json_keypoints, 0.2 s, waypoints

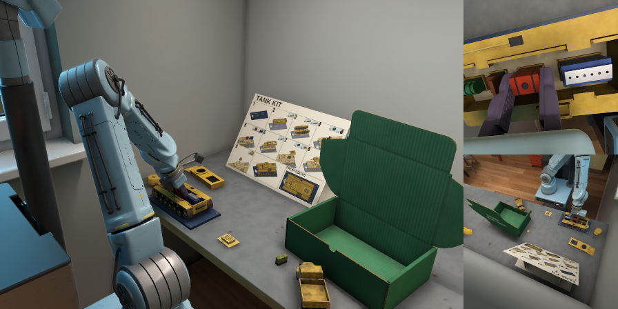R 379 337 57, 43 1 -90, 0 -100 -1, 27. Camera -233 -529 663, 62 67 -41, 73 -68 1
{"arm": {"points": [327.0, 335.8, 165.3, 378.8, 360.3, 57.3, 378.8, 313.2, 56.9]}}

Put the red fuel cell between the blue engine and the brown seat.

{"arm": {"points": [327.1, 335.9, 160.6, 378.7, 358.5, 52.4, 378.7, 315.0, 52.1]}}
